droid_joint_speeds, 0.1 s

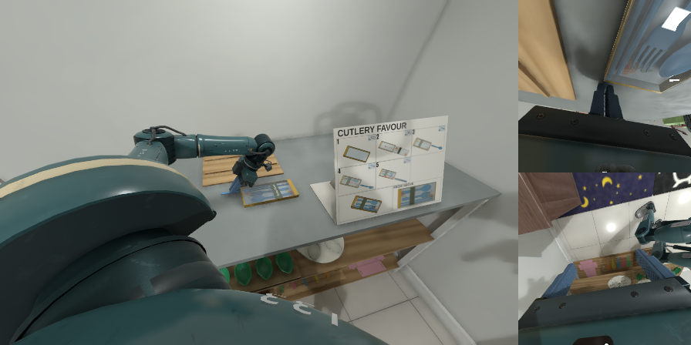R joints 12 135 -42 115 -41 53 104, 286 -481 166, 8 16 -98, -87 49 1, 107. L joints 57 67 -71 94 -106 113 -4, 343 452 19, -48 28 -83, -51 -86 0, 4. Torso joints 328. Base. Head 45 40. Camera 89 60 486, 54 54 -64, 71 -71 0

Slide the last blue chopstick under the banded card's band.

[0.02, 0.03, 0.02, -0.01, 0.02, 0.05, 0.00, 0.02, 0.36, -0.07, -0.39, -0.07, 0.12, -0.01, 0.06, 1.00, -0.017, 0.000, 0.000, 0.00, 0.00, 0.00]
